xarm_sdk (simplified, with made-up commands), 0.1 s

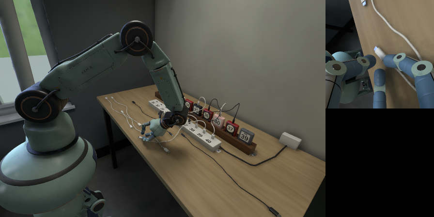R 355 -41 34, -35 62 -70, 34 -62 -71, 14, tips 0 -15 147, 13 7 146, -13 7 146. Base. Camera 28 -621 556, 53 70 -48, 81 -59 3
arm.set_servo_cartesian([355.2, -40.5, 33.7, -134.8, 0.4, 28.8])
arm.set_gripper_position(82)
arm.move_thumb(0.0, -14.8, 146.5)
arm.move_index(13.1, 7.2, 146.4)
arm.move_middle(-12.7, 7.5, 146.4)
base.move(0.0, 0.0, 0.0)

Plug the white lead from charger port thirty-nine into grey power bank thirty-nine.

arm.set_servo_cartesian([354.6, -37.6, 23.6, -134.9, 0.2, 28.5])
arm.set_gripper_position(81)
arm.move_thumb(0.0, -14.5, 146.4)
arm.move_index(13.2, 7.3, 146.4)
arm.move_middle(-12.2, 7.0, 146.3)
